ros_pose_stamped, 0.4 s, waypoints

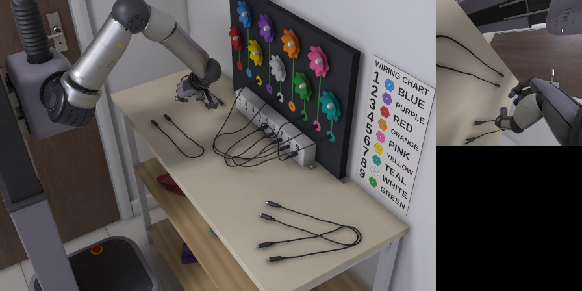R 446 -75 128, 45 41 -79, -79 60 -14, 13, tips 15 21 91, 15 57 92, 6 36 63, -8 34 55. Base. Camera -122 -1325 1013, 36 70 -62, 87 -50 -6
pose: {position: {x: 0.4457, y: -0.0747, z: 0.1275}, orientation: {x: -0.439, y: 0.839, z: 0.079, w: 0.311}}
gripper: {position: 0.0133}
thumb: {thumb_x: 0.0147, thumb_y: 0.0209, thumb_z: 0.0908}
index: {index_x: 0.0146, index_y: 0.0574, index_z: 0.0915}
middle: {middle_x: 0.0056, middle_y: 0.0363, middle_z: 0.0625}
ring: {ring_x: -0.0083, ring_y: 0.0341, ring_z: 0.0553}
base: {forward: 0.0000, left: 0.0000, turn_left: 0.000}

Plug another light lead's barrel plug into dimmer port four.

pose: {position: {x: 0.4147, y: 0.0122, z: 0.0975}, orientation: {x: -0.611, y: 0.720, z: 0.210, w: 0.255}}
gripper: {position: 0.0136}
thumb: {thumb_x: 0.0148, thumb_y: 0.0209, thumb_z: 0.0907}
index: {index_x: 0.0146, index_y: 0.0578, index_z: 0.0916}
middle: {middle_x: 0.0057, middle_y: 0.0363, middle_z: 0.0618}
ring: {ring_x: -0.0082, ring_y: 0.0341, ring_z: 0.0554}
base: {forward: 0.0000, left: -0.0001, turn_left: 0.000}
